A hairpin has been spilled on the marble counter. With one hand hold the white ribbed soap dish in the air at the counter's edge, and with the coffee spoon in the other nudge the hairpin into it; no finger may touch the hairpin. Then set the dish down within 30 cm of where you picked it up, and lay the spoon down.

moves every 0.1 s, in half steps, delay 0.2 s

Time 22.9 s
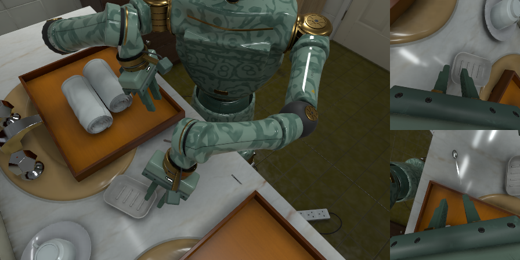C555 R477622359520598494470500404032e413599400 L479646303456587476415468541024e567618344

L494526500
L492526501
L492522501
L494516502
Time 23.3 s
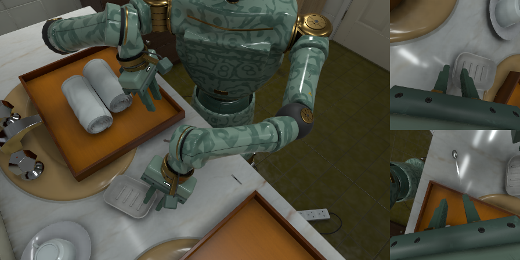C555 R477622359520598494470500404032e413599400 L477651302456587477415468541024e565620345

L498508501
L500502500
hold
hold
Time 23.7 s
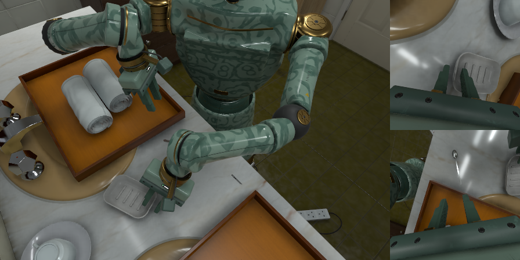C555 R477622359520598494470500404032e413599400 L476654302456587476415468541024e564622346

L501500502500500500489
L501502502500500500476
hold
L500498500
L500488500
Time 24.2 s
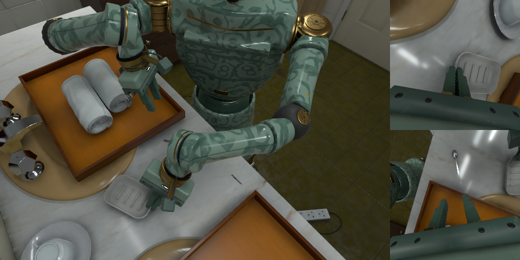C555 R477622359520598494470500404032e413599400 L476655302456586476415468541003e564622346

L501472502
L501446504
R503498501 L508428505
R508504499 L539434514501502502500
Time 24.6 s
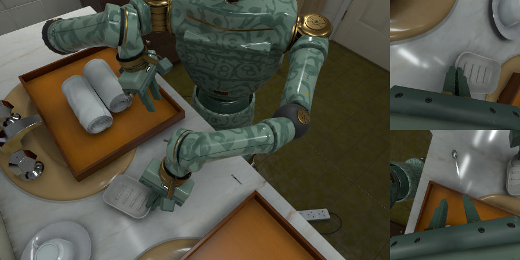C555 R477622359520598494470500404032e413599400 L476652302456587477415468541003e564621346

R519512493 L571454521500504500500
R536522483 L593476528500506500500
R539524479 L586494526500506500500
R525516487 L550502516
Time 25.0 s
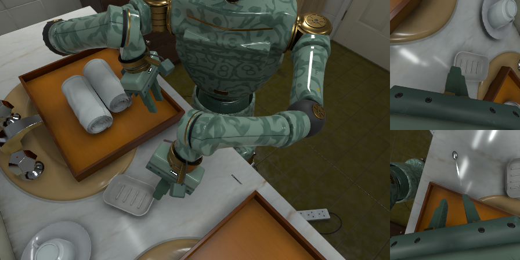C555 R479624359520598494470500404032e414600399 L484640305455586477415468542000e572615343

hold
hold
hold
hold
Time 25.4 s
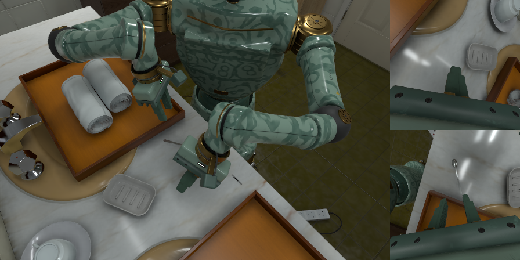C555 R484627355520598494470500404032e417602395 L495639308454586478417467544000e584617341

L489504500500498500524
L473508497500494500500
L454516491500490500500
L440524488500488500500
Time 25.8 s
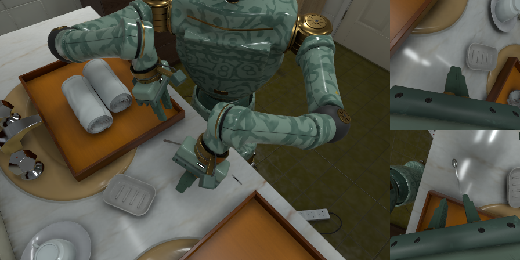C555 R484627355520598494470500404032e417602395 L494639308455586478416467544012e583617341

L438534488500488500500e441500513
L448540491498490501500e451502511
L464538494498494501500
L477536495500498500494
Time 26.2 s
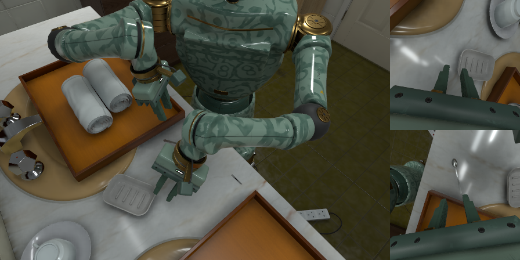C555 R484627356520598494470500404032e417602395 L483645305457587475413468537024e572617343

L486532497
L491526499498500501495
L496516501
L498506501
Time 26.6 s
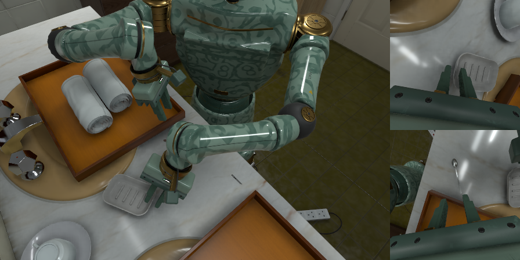C555 R484627355520598494470500404032e417602395 L477653304458587474412468535018e566620345

hold
hold
L501498502500500500487
hold
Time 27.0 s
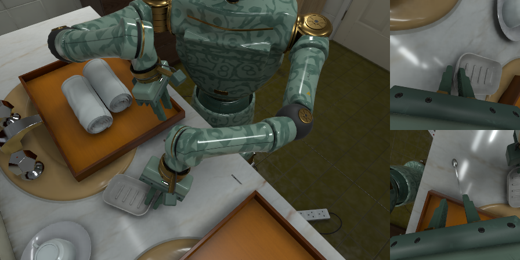C555 R484627356520598494470500404032e417602395 L476655304458586473412468535013e565621345

hold
hold
R501498502500500500496 L501486502
L501470502
R501498502 L503444501
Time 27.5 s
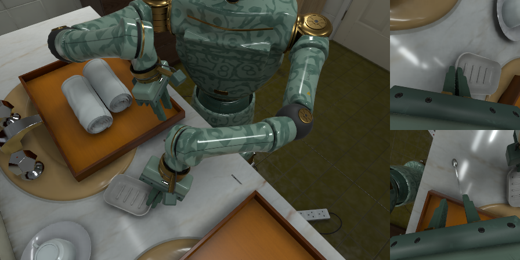C555 R484627356520598494470500404032e417602395 L476655304458586473412468535003e566621345

L510428505501500502500
L539432514501502502500
R503500501 L571450521501506502500
R509504497 L594476526500508500500
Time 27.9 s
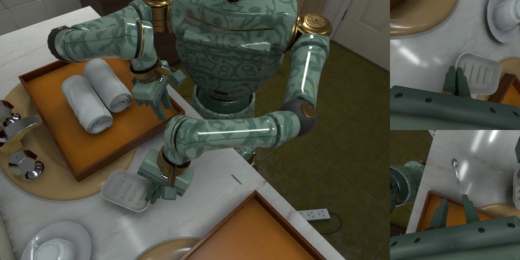C555 R484627356520598494470500404028e417602395 L477645304458587473412468535003e566615344

R520512491 L604494530500508500500
R536526481 L607504532500508500500
R546540475 L606506530502508499500
R543560478 L609506531502510499500
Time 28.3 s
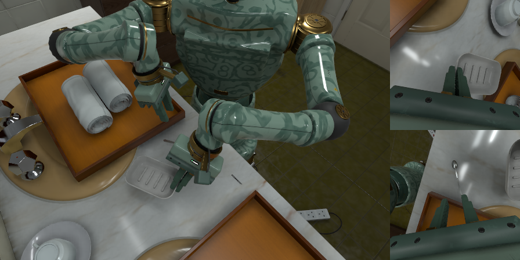C555 R486629354520598494471500404028e419602393 L495639309456586475414468539003e585615340

R531574487498498501500 L607504532502510499500
R515574495 L605504532500508500500e604520528
R504566499 L607506532500508500500
R501548502 L607506532502508499500
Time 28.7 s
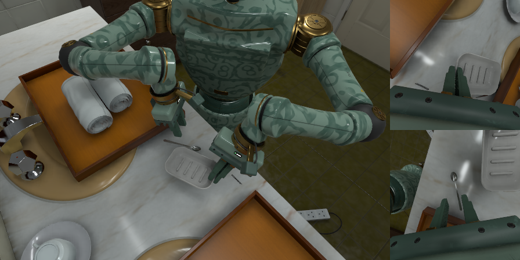C555 R494641350520598494471500404028e424609388 L517640315455586478417468545003e608618343

R501532502 L607504532502508499500
R501514502 L607504532500510500500
L607504532500510500500
L606504530500508500500
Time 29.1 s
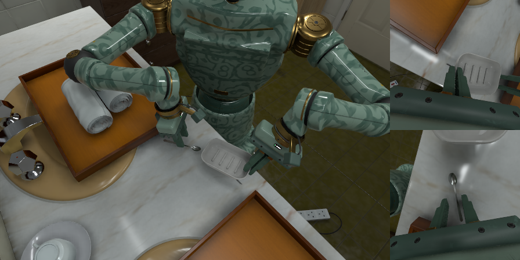C555 R495652350520598494471500404028e424616389 L540641322453586481419468550003e630620352

L604508530502508499500
L593526528502508499500
L578550523500506500500
L547572513
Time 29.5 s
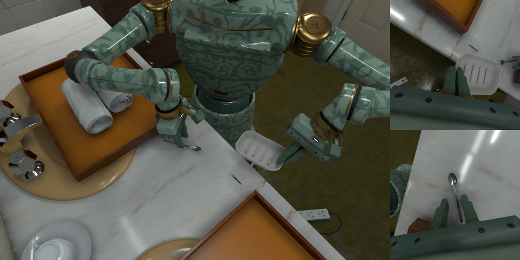C555 R495653350520598494471500404028e424616389 L562643328452586484423468555003e649618368

L519584506
L503586501
L501580502
L501560502
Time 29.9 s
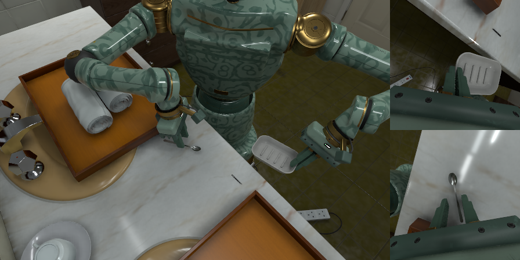C555 R495653350520598494471500404028e424616389 L573657331452586485424468557003e658617380

L501538502
L500516500
hold
hold
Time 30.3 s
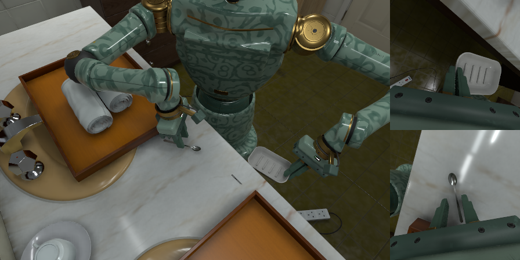C555 R495653350520598494471500404028e424616389 L573671331452586485424468557003e658621381

hold
hold
R498500501
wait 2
L501498502
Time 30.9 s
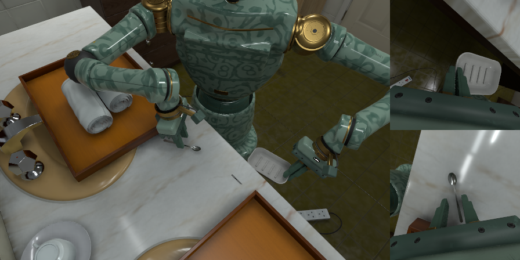C555 R494653349520598494471500404028e424616389 L573671331452586485424468557003e658621381

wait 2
R498500501
R498504501500502500500
R498508501
R497510499
R497510499
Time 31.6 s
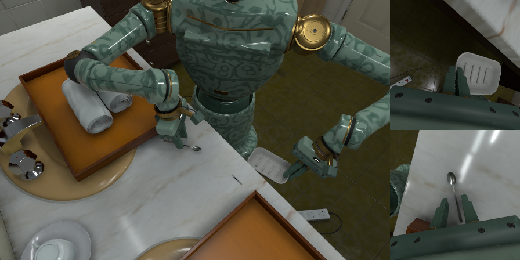C555 R494654349520598494470500404028e424617389 L573671331452586485424468557003e658621381

R498510501
R498510501
R498510501
R499508503
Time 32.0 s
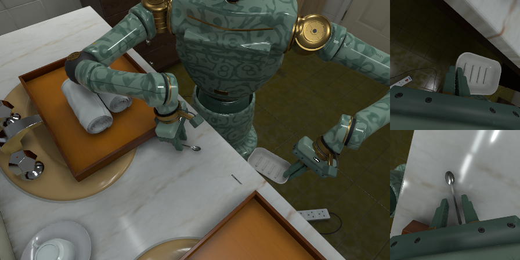C555 R494656349520598494470500404028e423618390 L573671331452586485424468557003e658621381

R501498502
hold
hold
hold
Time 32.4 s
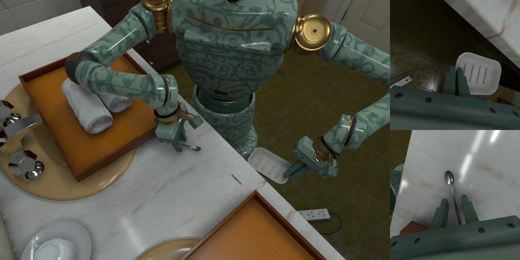C555 R493657349520598494470500404028e423618390 L573671331452586485424468557003e658621381

hold
hold
hold
hold
R501498502500500500472
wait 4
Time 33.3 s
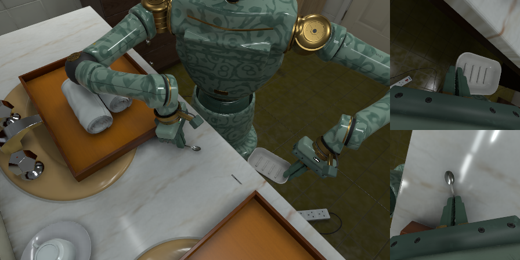C555 R493657349520598494470500404003e423618390 L573671331452586485424468557003e658621381

hold
Re496488501
Re492466503
Re491450503
R498500501e491442505
Re495440504
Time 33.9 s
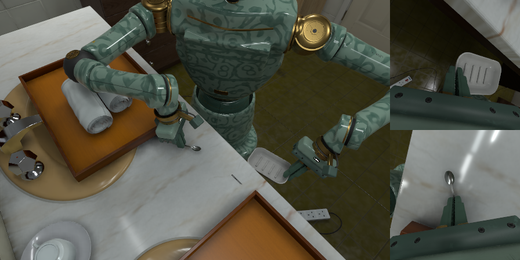C555 R494657349520598494471500404003e423615390 L573671331452586485424468557003e658621381

Re498446505
hold
hold
hold
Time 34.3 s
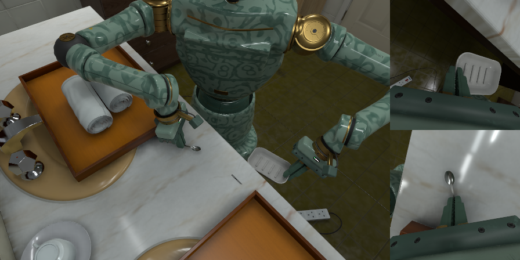C555 R493657349520598494470500404003e421603391 L573671331452586485424468557003e658621381

R501488502 L492498496
R502474499 L486496490
R510464486497490503500 L480496486
R520464472494480506500 L477498483
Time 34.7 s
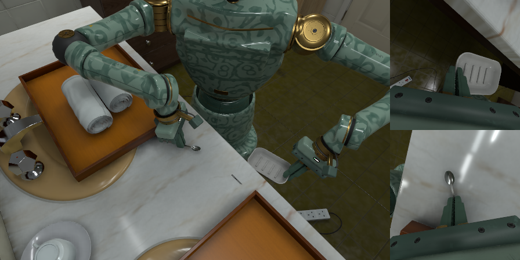C555 R493656349520598494470500404003e422602391 L572671331452586485424468557003e658621381

R528476460491474510500 L475498484
R534488452489470510500 L475498484
R535494449487466511500 L477498485
R535494449487466511500 L483496487
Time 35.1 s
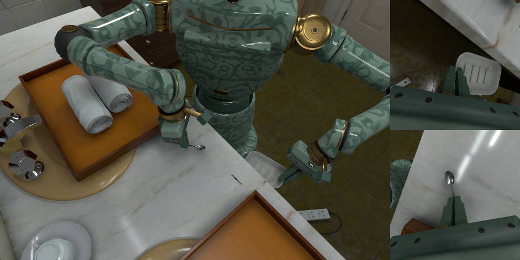C555 R497649343517598492482495402003e428596387 L568671327452587485424468557003e654625376

R535496449487468511500 L489496493
R535496449487466511500
R535494449487466511500 L501498502
R535494449487468511500
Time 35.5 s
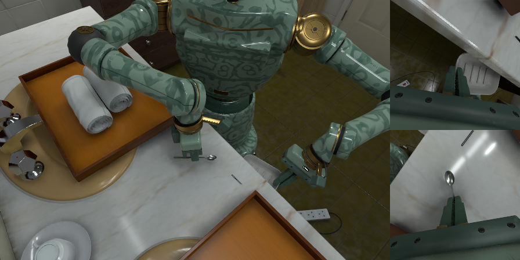C555 R504649332511599487508487401003e439593380 L564671324452587485424468557003e651627372

R537494448487468511500
R537496448489466510500
R534502452488468509500
R528510460490474508500
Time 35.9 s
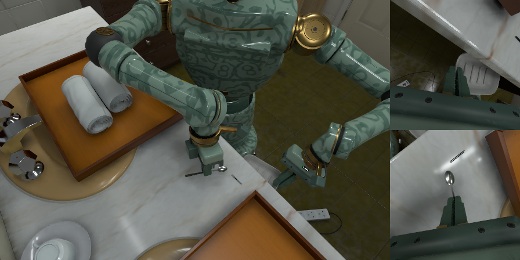C555 R512648321506598481533480408003e452591376 L564671324452587485424468557003e651627372

R517518477493484505500
R505522492
R500514500
hold
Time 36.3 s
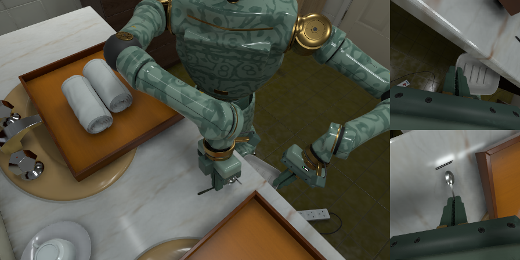C555 R518650312504597476551477417003e461592373 L564671324452586485424468557003e651627372

hold
hold
hold
R499504503
R502508506
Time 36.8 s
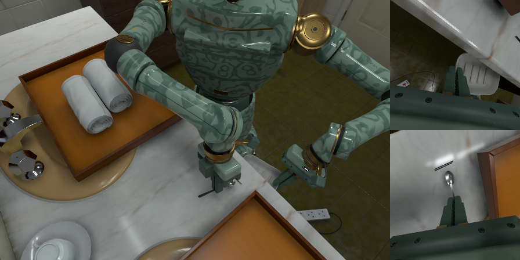C555 R518652312505597476551477417003e461593373 L564671324452586485424468557003e651627372

R508506510
R515504512
R521502516
R521502518
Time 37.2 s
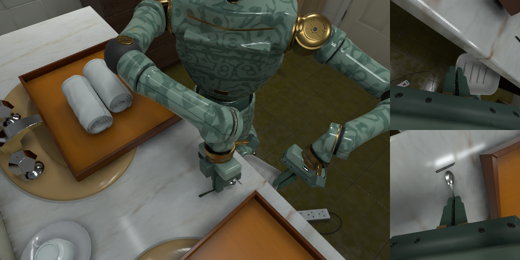C555 R519653313505597476551477417003e461594373 L564671324452587485424468557003e651627372

R522500520
R522500520
R524500519
R524500519
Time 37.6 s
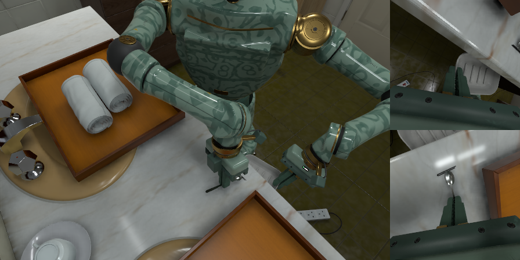C555 R523654317505597476551477417003e463594373 L564671324452586485424468557003e651627372

R522500520
R521500518
R521500518
R524500519
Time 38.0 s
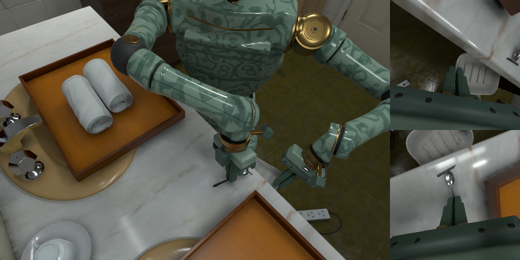C555 R528654321505597476551477417003e465593373 L564671324452586485424468557003e651627372

R524500519
R521500518
R518500515
R513500512
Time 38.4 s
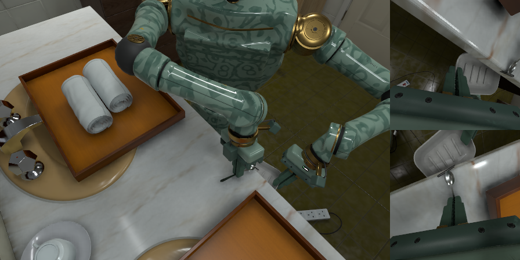C555 R533654324505597476551477417003e468593373 L564671324452586485424468557003e651627372

R507498508
hold
hold
hold
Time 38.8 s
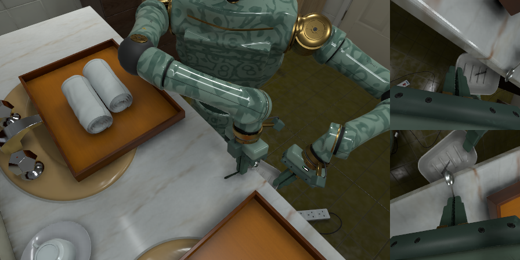C555 R536654326505597476551477417003e469593372 L564671324452586485424468557003e651627372

R500488500 L506498506
R498474501 L515498512
R491456510502504499500 L525498521
R479448518505510496500 L531494527
R461464529510518492500 L531482527
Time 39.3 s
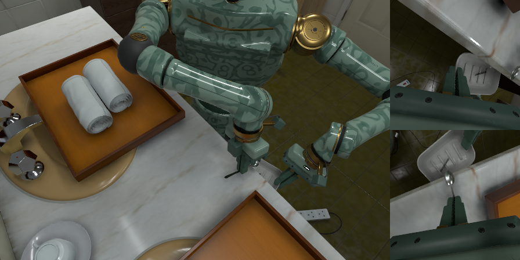C555 R536652326505597476551477417003e469591373 L565671325452587485424468557003e652626374

R446488539516526490500 L527468522
R437500544517530488500 L516448514
R436504546517530488500 L505430507
R436504546517530488500 L499424503
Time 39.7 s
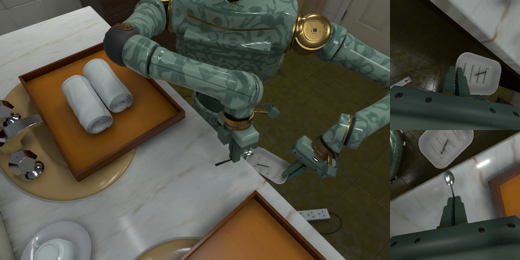C555 R528645332507598481539480410003e460587375 L572668330452586485424468557003e658621380

R438504546517530489500 L496424499
R438504546519530489500e426530525 L478430493
R440506545519528487500e424530532 L455442487
R444516539515526488500e434532530 L434466477
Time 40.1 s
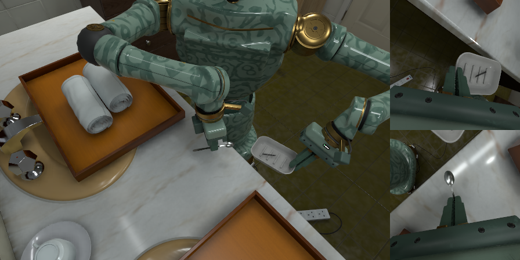C555 R515645341513599491517488402003e443590379 L572653331452586485424468557003e658617379

R457524533512520491500e448530527 L422488473
R475530520507512495500 L420498472
R490526508504504499500 L417496470
R499514503 L420498472499500503500
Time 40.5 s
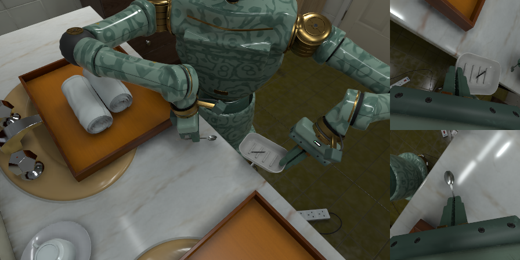C555 R503649349521598498498499400003e429597385 L560646326452587485424468557003e647621366

L420500472
R501500502 L422504473
L429510475
L456524484
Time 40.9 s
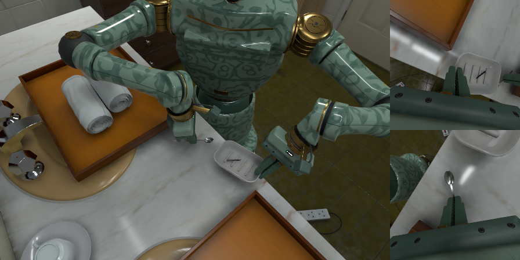C555 R502652350521598500496500400003e428599386 L542646320452587485424468557003e631624353

L483536493
L497532499
L501520502
L501514502
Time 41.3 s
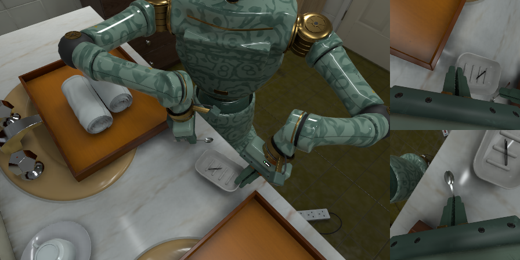C555 R502653350521598500496500400003e428600386 L532651316452586485424468557003e622626349

L501508502
L501504502
L501500502
hold
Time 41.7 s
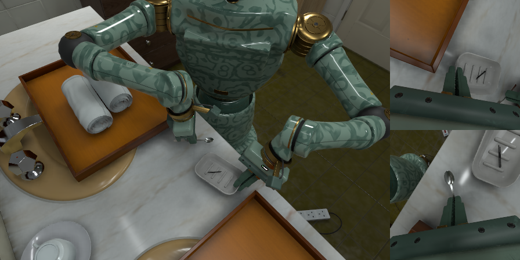C555 R502652350521598499496500400003e428600386 L532655316452586485424468557003e623628350

hold
L501498502500500500515
hold
hold
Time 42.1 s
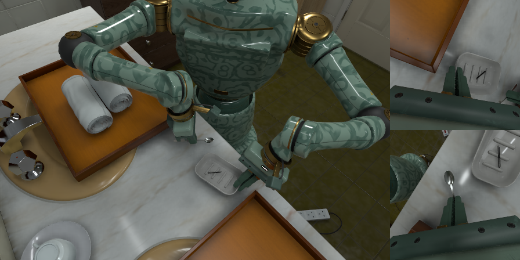C555 R502652350521598499496500400003e428600386 L532655316452586485424468557008e623629350

hold
R500500500 L503494501
R500506500 L506486500
R501510502 L511472500
R501512502 L517454500
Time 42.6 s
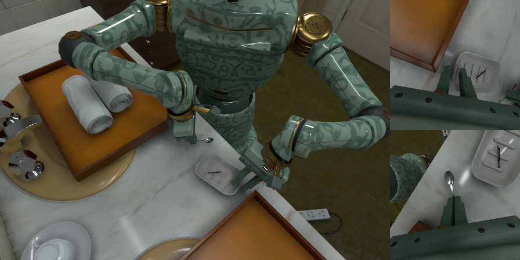C555 R502653350521598499496500400003e428600386 L532654316452586485424468557018e623628350

R501510502 L525438504500500500516
R501510502 L532424506
R501508502 L532422506500500500526
L530428506
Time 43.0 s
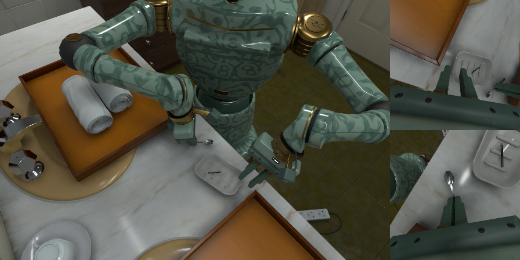C555 R502655350521598499496500400003e428601386 L537644316452586485424468557033e625624350

L523444505500500500504
L514462503
L507480502
hold
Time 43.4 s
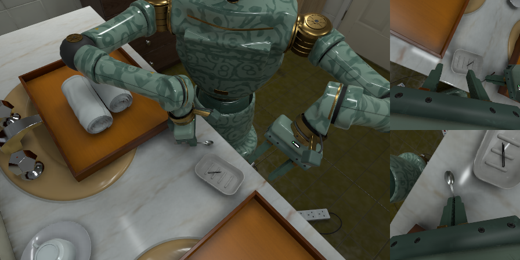C555 R502656350521598499496500400003e428601386 L542630317452586484424468557050e629616350

hold
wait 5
R500502500500500500519
hold
hold
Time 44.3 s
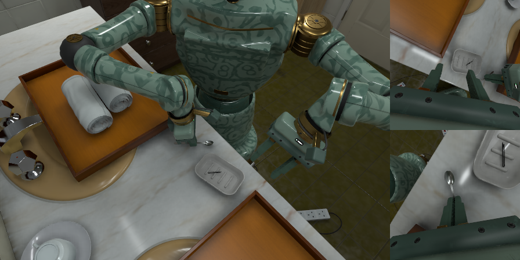C555 R502656350521598499496500400003e428602386 L543629317452586484424468557050e629614350

R499498503
R499492503
R501484502
R501470502500500500503
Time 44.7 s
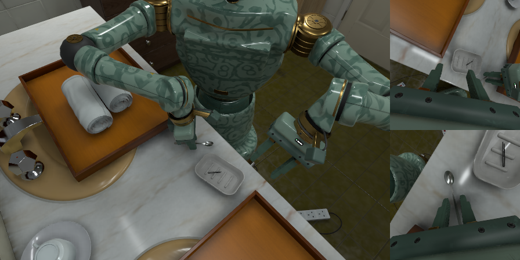C555 R502656350521598499496500400022e428602386 L543629317452586484424468557050e629614350

R499450503
R496432499500500500515
R492418501
R490416502500500500510
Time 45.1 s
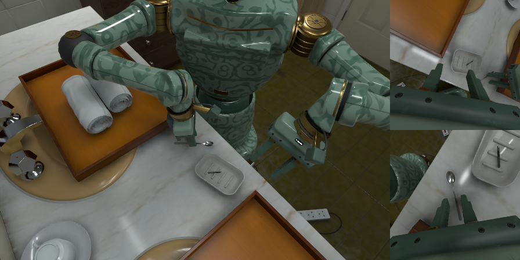C555 R502650350521598499496500400025e428598386 L543629317452586484424468557050e629614350

R491424503
R492442503500500500503
R494462502
R496478501
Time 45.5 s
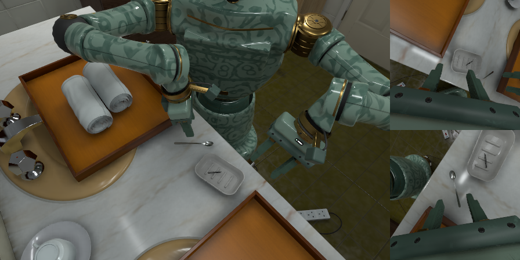C555 R500633350521598499496500400047e428589388 L543629317452586484424468557050e629614350

hold
hold
hold
hold
